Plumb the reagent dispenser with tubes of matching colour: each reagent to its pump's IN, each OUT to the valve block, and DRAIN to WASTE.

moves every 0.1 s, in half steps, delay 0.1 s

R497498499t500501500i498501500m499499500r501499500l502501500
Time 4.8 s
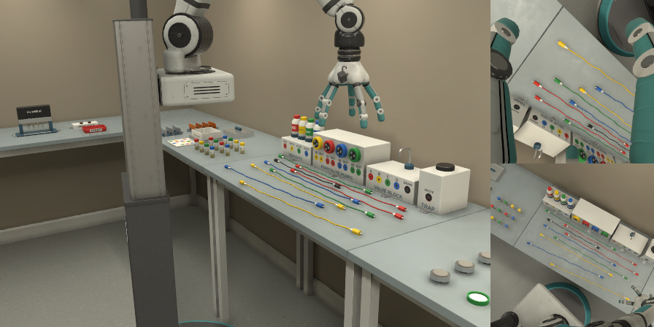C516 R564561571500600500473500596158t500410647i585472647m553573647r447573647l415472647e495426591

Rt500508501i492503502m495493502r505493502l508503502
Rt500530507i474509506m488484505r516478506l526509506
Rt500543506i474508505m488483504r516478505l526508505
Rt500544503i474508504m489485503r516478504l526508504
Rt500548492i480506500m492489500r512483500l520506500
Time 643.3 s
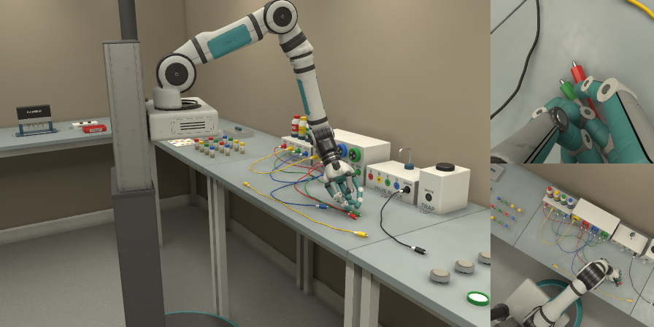C516 R576638607531578446460562568018t500529593i516495647m496492631r506488612l485495647e521493634

R496500489500506500500
R491502477499510498500t500499506
R487504470496514498500t500499507
R486506469497514499500
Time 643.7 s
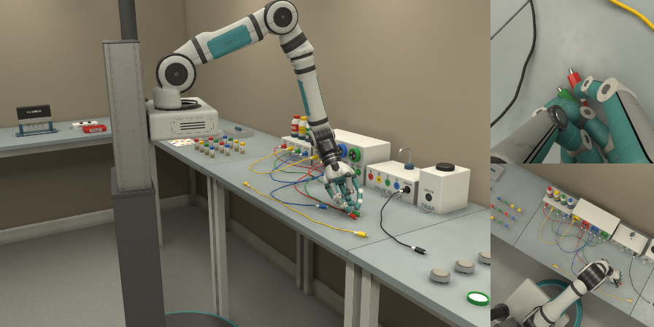C516 R575639603528577443465563569019t500530595i516495647m496492631r506488612l485495647e522494633

R493506476499512498500
R502508487499508498500t500498504
R506510499t500497504
R505512504
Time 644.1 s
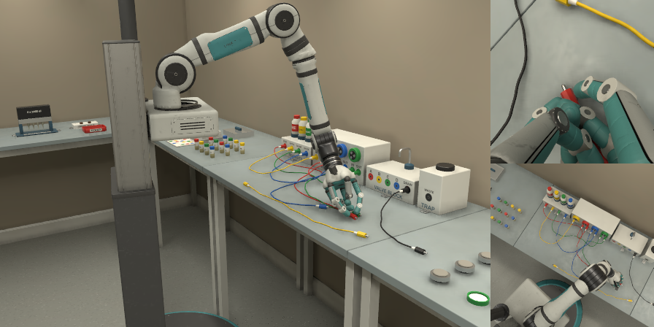C516 R575641600525577441470564571019t500530593i516495647m496492631r506488613l485495647e523497632

R501510509
R498508515t500498505
R492502518t500499506l499502500
R490498518l498502500
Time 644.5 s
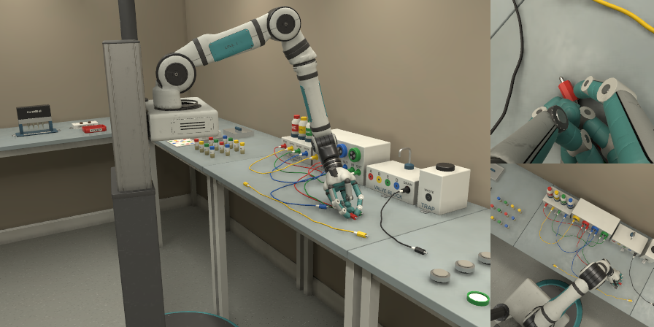C516 R575642603525577441470564571018t500529594i516494647m496492631r506488612l485495647e524499634

R492496510t500499507l499501500
hold
R499498498t500498505l500499500
Rt500497504
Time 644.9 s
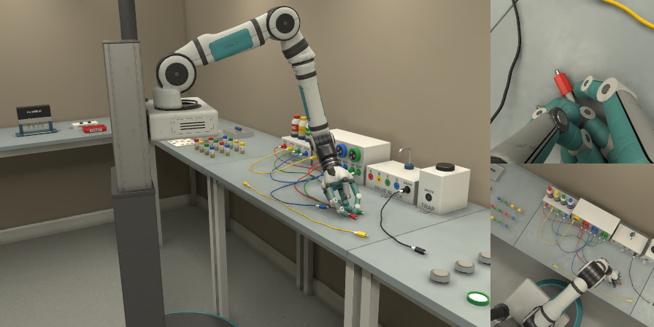C516 R574642605525577441470564571019t500530594i516494647m496492631r506488613l484496647e523498635

Rt500497504i497501500l503500500
Rt500497504
hold
Rt500498505i497501500l503501500
Rt500499506i497501500l503501500
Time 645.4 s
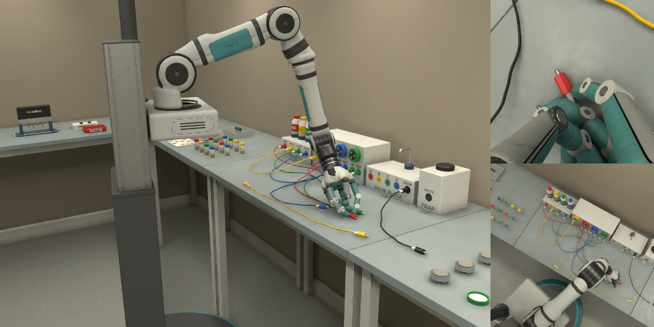C516 R574642605525577441470564571018t500529593i513495647m496492631r506488612l487496647e523498635

Ri497501500l503501500
Rt500499507i497501500l503501500
Ri497501500l503501500
Ri497501499
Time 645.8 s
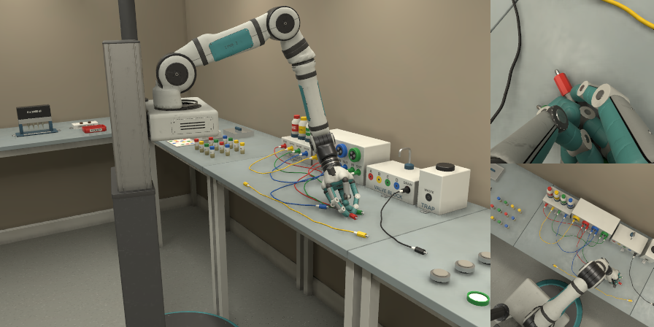C516 R574642605525577441470564571019t500530594i510496648m496492631r506488613l489497648e523498635

Rt500498504i496502498l503501499
Rt500497503i495503497l504501499
Rt500497504i495503497
Ri494503497l505501498
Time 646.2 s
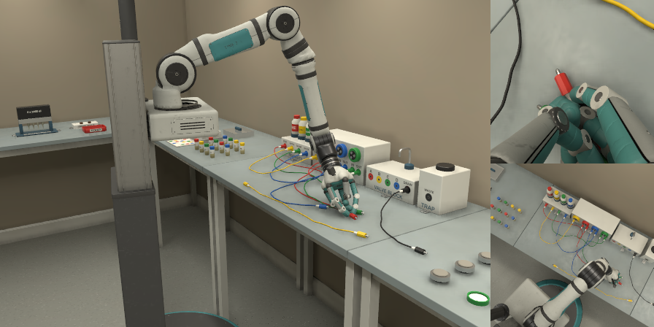C516 R574642605525577441470564571018t500529593i509498647m496492631r506488612l490497648e523498635

hold
Rt500499506i494502497
R499498498i494501497
R499496498t500499507i494500497
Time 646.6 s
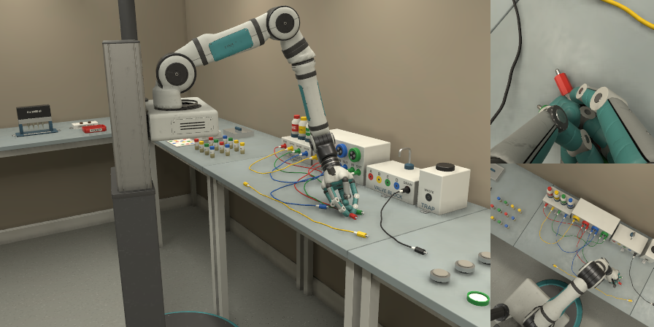C516 R574642605525577441470564571019t500529594i508498647m496492631r506488612l490497648e523498635

R499494498
R499490498i495499497
R499488498t500498504i495499497
R499482498
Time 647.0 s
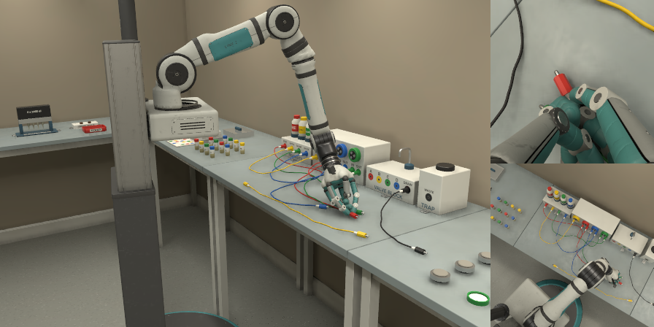C516 R574640605525577441470564571019t500530594i508497647m496492631r506488613l490497648e523497635

R496480498
R497486499
R499494498
hold
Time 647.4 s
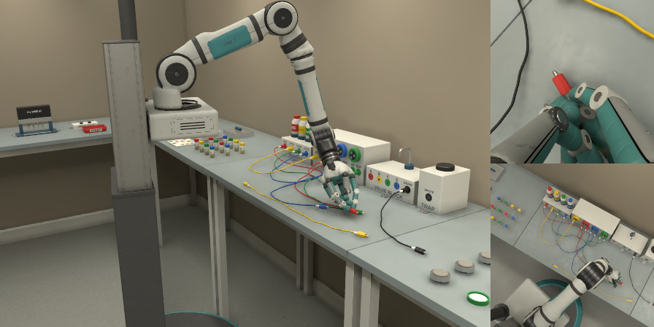C516 R574638605525577441470564571019t500530594i508496647m496492631r506488612l490498648e522495635

R499498498
R499496498
R500488500502496503500
R499480503507492508500
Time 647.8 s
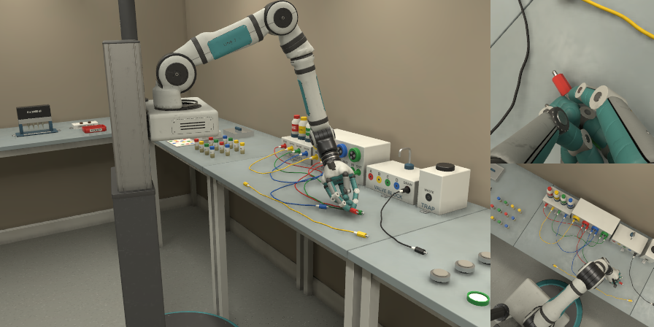C516 R574637605525577442469564571019t500530593i508496647m496492631r506488613l490498648e521494634

R501476513513484513500
R504476523516478516500
R508480533516474516500
R506488538516470516500
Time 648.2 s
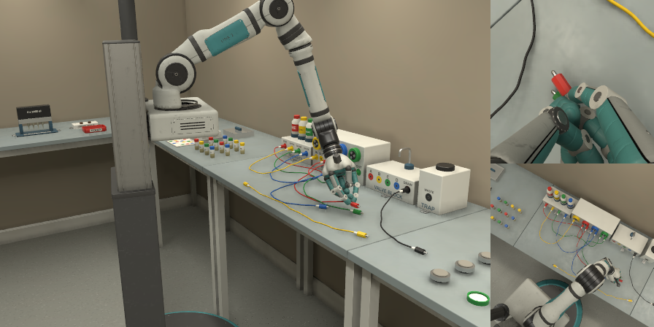C516 R575633610524585454452552571019t500530594i508496647m496492631r506488612l490498648e518486632

R507492543517468513500
R507492543516466511500
R507492543515466510500
R508492544516464507500
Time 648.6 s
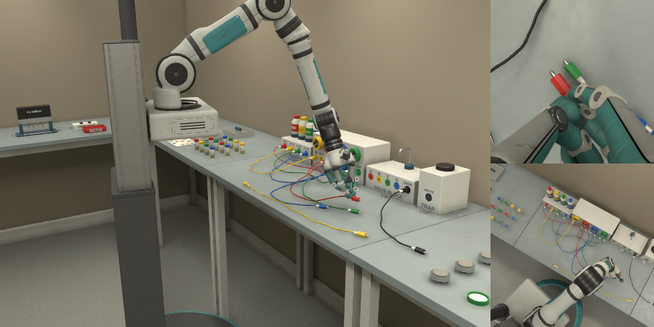C516 R577631621526592472430538560019t500530593i508496647m496492631r506488612l490498648e516483631

R508492544515464505500
R507494543514464503500
R508496544512462500500
R507494543512462497500
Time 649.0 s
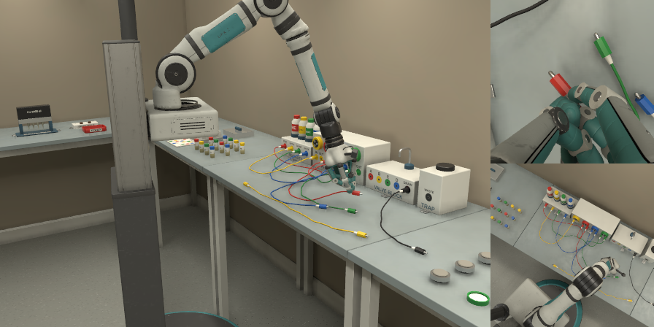C516 R579631631530595488415532541019t500530594i508496647m496492631r506488612l490498648e514481631

R507494543511462496500
R507494543510464494500
R506496545510464494500
R508496544509462492500
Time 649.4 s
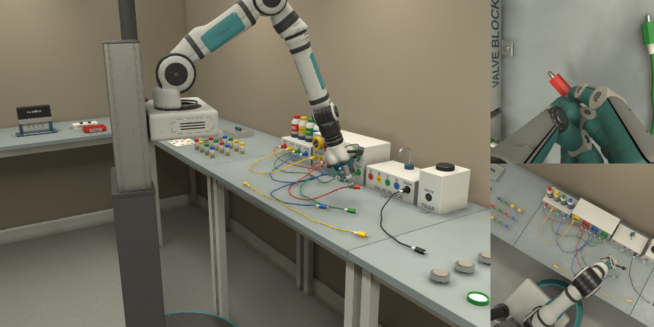C516 R581629642535593504408534519019t500530594i508496647m496492631r506488612l490498648e514480631

R508496544509462492500
R508496544510464489500
R509496543509464488500
R515498540508466486500
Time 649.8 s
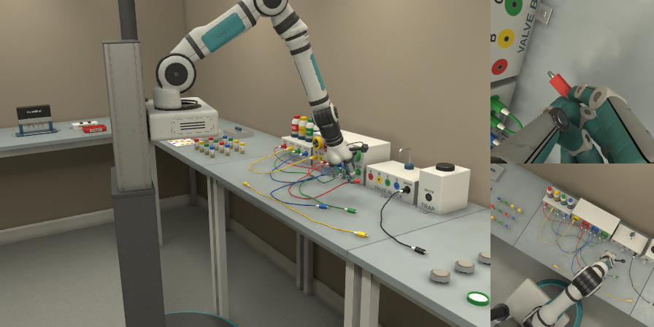C516 R584629651539591518408539499019t500530593i508496647m496492631r506488612l490498648e514481632

R520502534509466483500
R526506529507468480500
R529508522505474481500
R528508516503480482500
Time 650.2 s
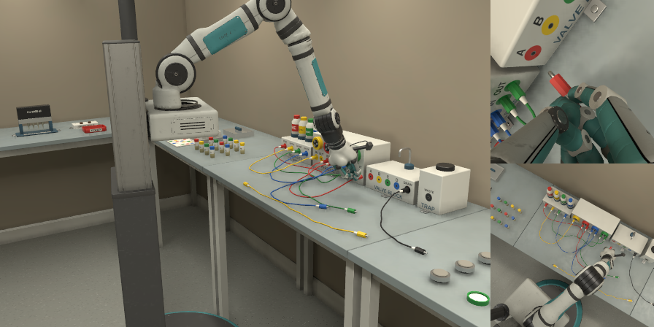C516 R590631658545583532417552479019t500530594i508496647m496492631r506488612l490498648e518486631

R521506508502484485500
R513504506501490490500
R507500503
R501498502501498497500
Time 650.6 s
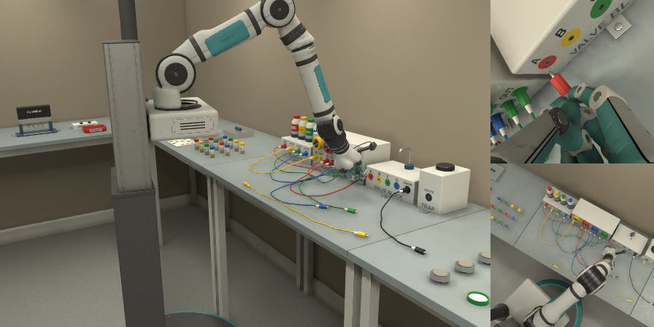C516 R593631660548580535422557475019t500530593i508496647m496492631r506488612l490498648e520489631

hold
hold
R502502499i500503500m495496494r504498493
R505506501t500498506i500504500
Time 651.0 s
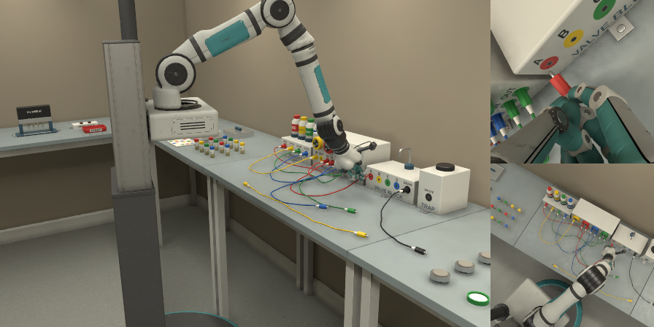C516 R594632660548580536423558474019t500530594i508497647m496492631r506488612l490498648e520489631

R508508502i500505500
R508506502i498504499m495496494
Ri496501498l504501499
R500500500i496498498
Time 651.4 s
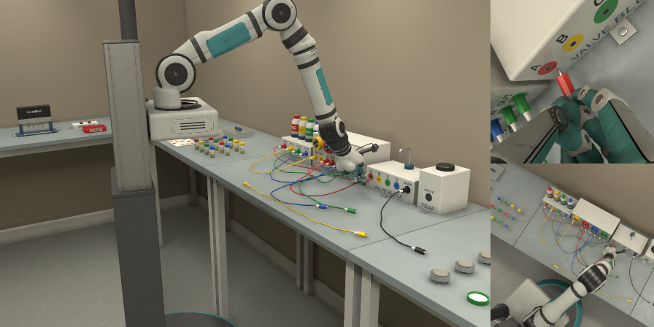C516 R595633660548580536423558475019t500530594i509501647m496492631r506488612l491498648e521491631

Rt500498504i497495498l504501498
Ri498494499
Ri498495499
Ri496496498
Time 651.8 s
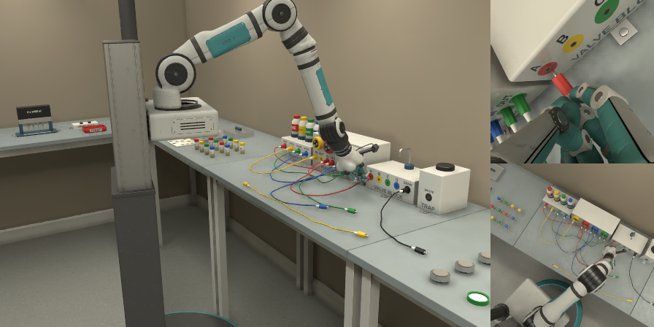C516 R595633660548580536423558475019t500530593i509494647m496492631r506488612l491499648e521491631

Rt500498506i495500498
Ri495503498
hold
R499496498
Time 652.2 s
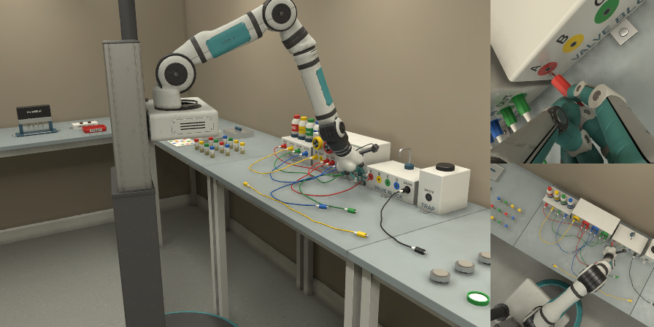C516 R595633660548580536423558475019t500529594i508495647m496491631r506488612l491499648e521491631

R502494496
R504492495
hold
hold
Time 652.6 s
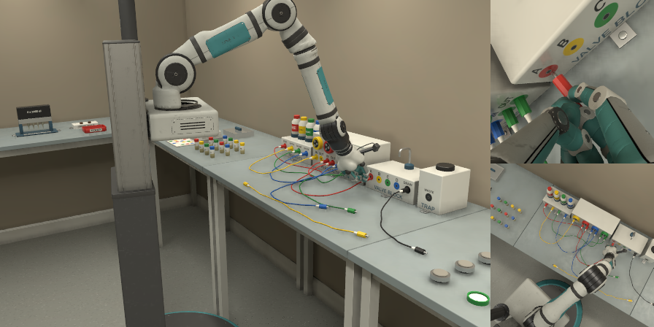C516 R596632660548580536423558475019t500530593i508496647m496492631r506488612l491499648e521491631

hold
R497496502
R498494504
hold
R498496501
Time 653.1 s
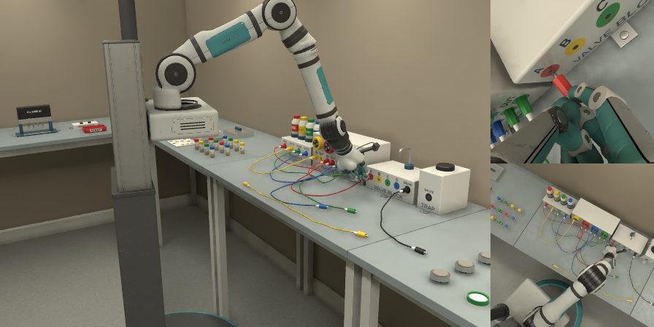C516 R596632661548580536423558475019t500530594i508496647m495492631r506488612l491499648e520491631

R501496502
R504496502
R507496503
R508494505t500498505i502501501
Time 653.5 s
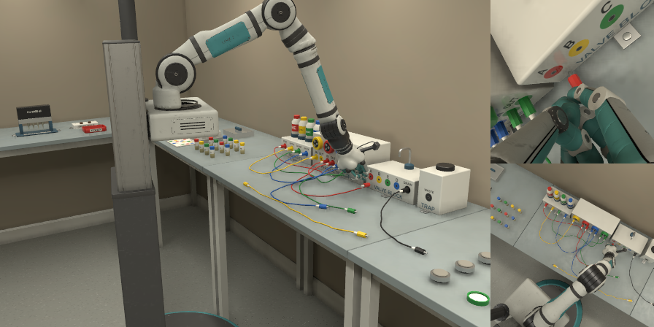C516 R597632661548580536423558474019t500529593i506496646m496491631r506488612l492499647e520491632

Rt500498505
hold
hold
Ri504499501l497497501
Rt500498506
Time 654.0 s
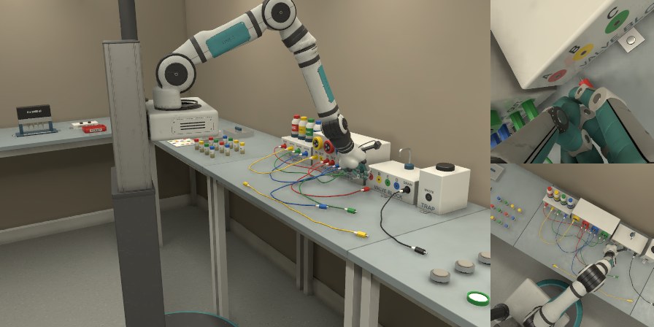C516 R597631662548580535423558475019t500529593i508497647m496491631r506488612l492499647e520491632

Rt500499507m495496494
Ri504499501l497498501
Rl497499501
Ri504499500l496499500
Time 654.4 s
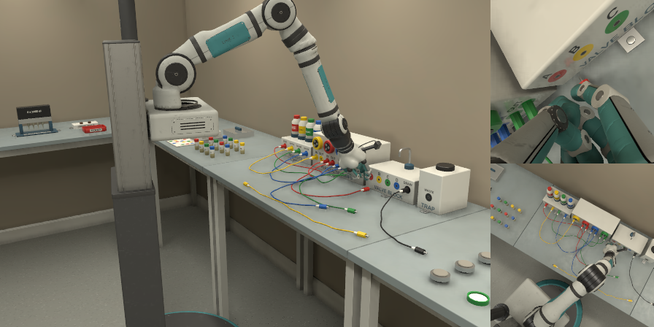C516 R597631662548580536423558475019t500530595i512496648m496491631r506488612l488496648e520491632

Rt500497504i504499500l496499500
hold
Ri504499500l496499500
Rt500498505i504499500
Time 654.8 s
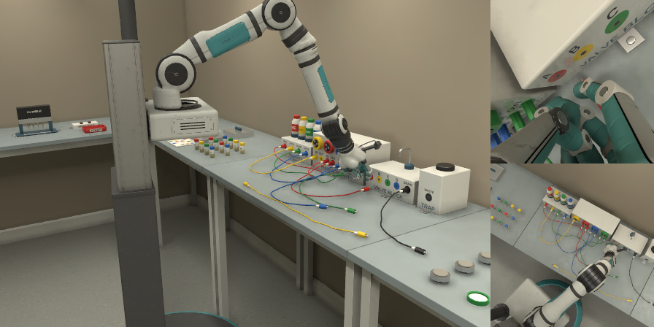C516 R597631662548580536423558475019t500529593i516495648m495492631r506488612l484495648e520491632

Rl497499500
Rt500498506i504499500l497499500
Rt500499507i502499500l497499500
R496504498498498497500i501499500l497499500
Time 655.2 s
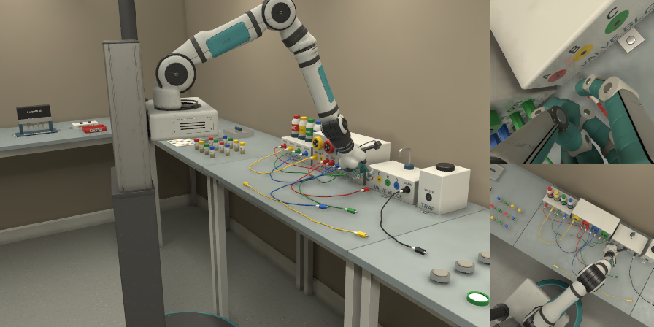C516 R597631662548580536423558475019t500529594i520494648m495491631r506488612l481494648e520491632

R497510495496496493500i499500499l499499499
R495516491492494491500t500498505l500500499
R494522490490492487500t500497505l501500499
R492524491489492486500t500497504
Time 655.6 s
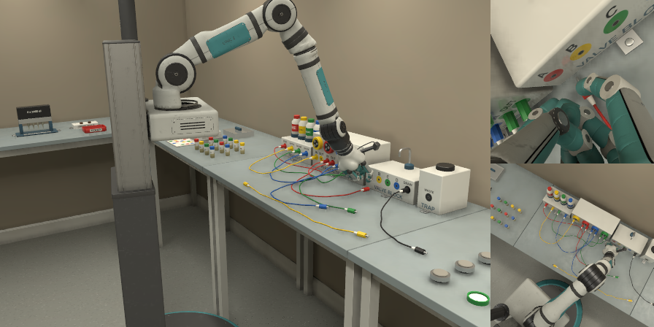C516 R597634661551579534427561469019t500530594i519494647m495492631r506488612l480494647e521493632

R495524491490494487500
R500522496495496491500
R503522498498498497500
R504520500t500499506
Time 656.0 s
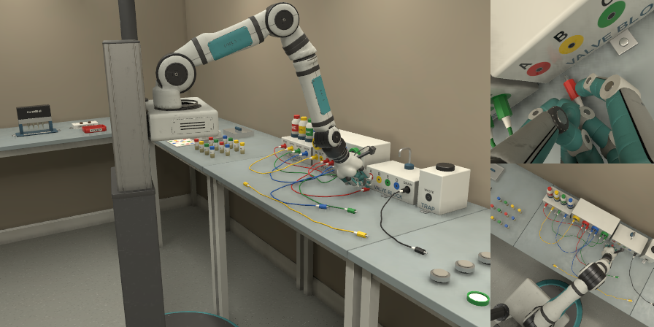C516 R597639660556577532433564463019t500529593i519494647m495491631r506488612l480494647e523498633

R504516502t500499507
R501508502
hold
hold
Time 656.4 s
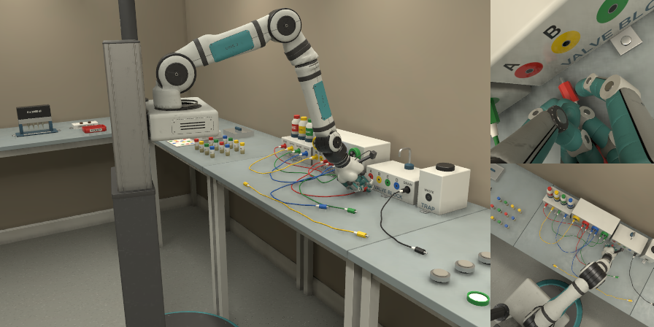C516 R598643660556577532433564463019t500530594i519494647m495491631r506488612l480494647e524500634

Rt500498505
Rt500497504
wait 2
R500496500t500498506
hold
Rt500499507
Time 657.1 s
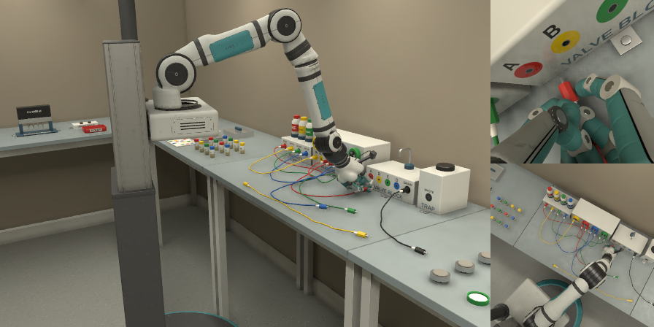C516 R598642660556577532433564463019t500529594i519494647m495491631r506488612l480494647e524500634

hold
hold
Ri497501500l504501500
Rt500498505
Rt500497504i497501500
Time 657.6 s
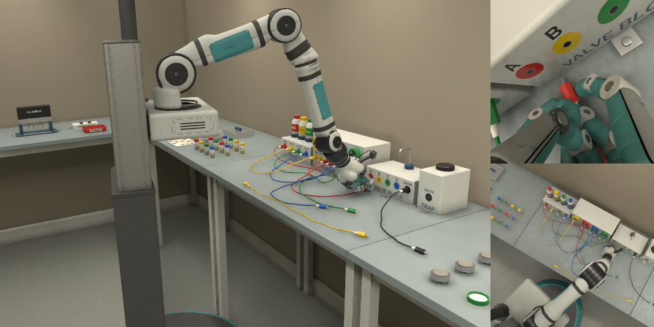C516 R598642660556577532433564463019t500530594i518494647m495491631r506488612l482494647e524500634

Ri497501500l503501500
Ri497501500l503501500
Rt500498506i497501500l503501500
Ri497501500l503501500
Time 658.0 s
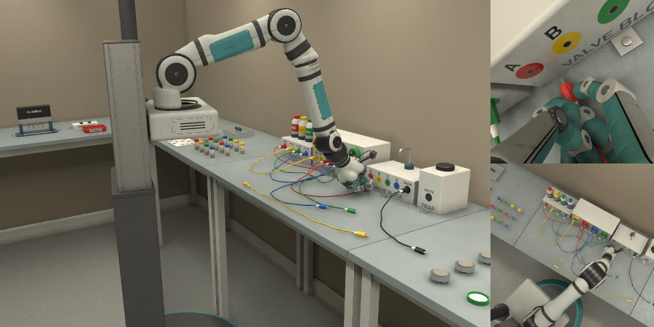C516 R598642660556577532433564463019t500529593i514495647m495491631r506488612l486495647e524500634

Rt500499507i497501500l503501500
Ri497501500l503501500
hold
Ri497501500l503502500
Rt500498505
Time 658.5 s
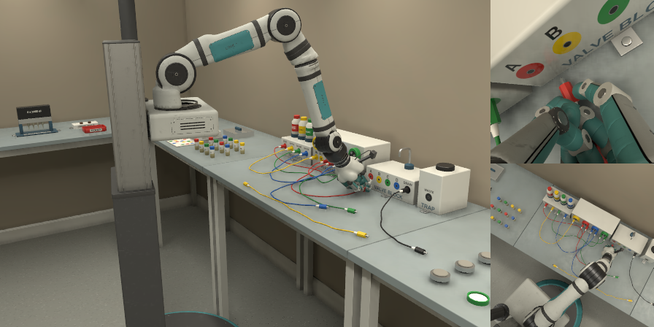C516 R598642660556577532433564463019t500530593i514496649m495491631r506488612l487496649e524500634

Rt500497504
R499498498i495502498l505502498
hold
R496494498
R493492497
R491486493
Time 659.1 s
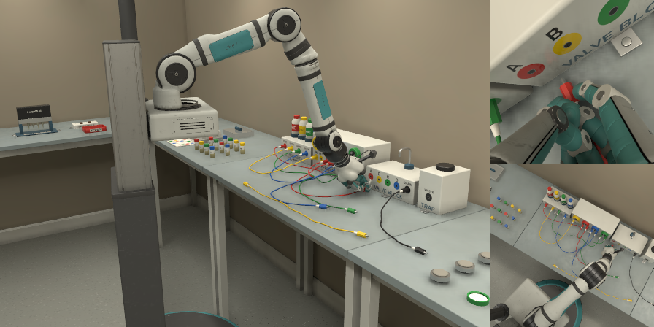C516 R597641660556577532433564463019t500529593i513497649m495491631r506488612l487497649e524499633

R488482491
R485478490
R485482490
R490488494
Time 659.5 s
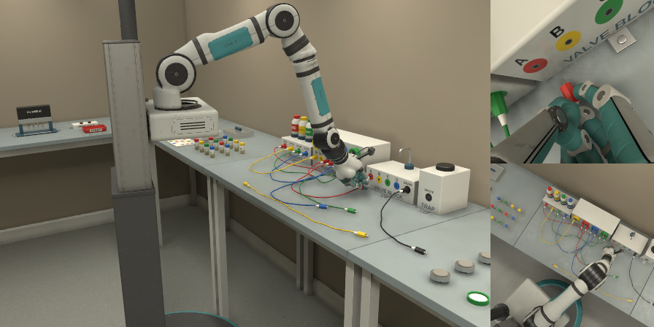C516 R595638659556577532433564463019t500529592i513497649m495491631r506488612l487498649e522495632

hold
hold
hold
R494496494502502503500
R488494488503506510500
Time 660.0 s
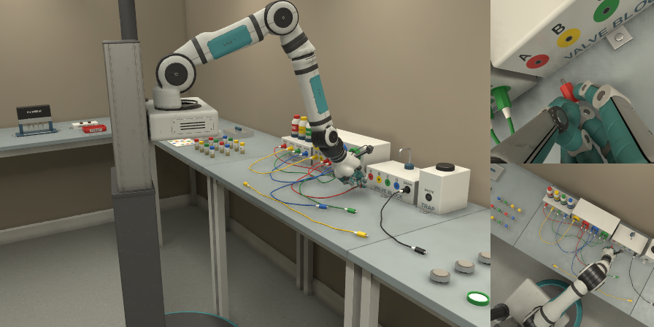C516 R594637659555577532433564463019t500529593i513497649m495491631r506488612l487498649e522494632

R484492481506514518500
R485490474507520524500
R492492463505526525500
R498494457502530522500
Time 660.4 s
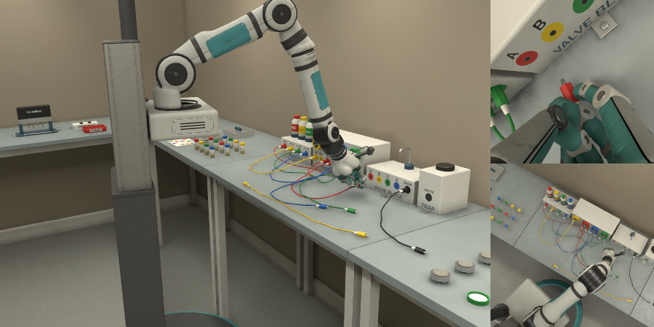C516 R591636653547584528419554476019t500529592i513497649m495491631r506488612l487498649e521490630

R500494453498534520500
R500494453496536516500
R500496453495536515500
R500496453494536513500
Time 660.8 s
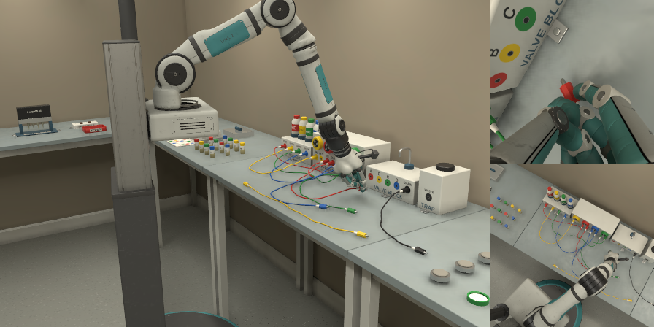C516 R591635644542589517410543495019t500529592i513497649m495491631r506488612l487498649e519488628

R500496453490536511500
R498496454490536511500
R497498455491538508500
R497498455490538506500
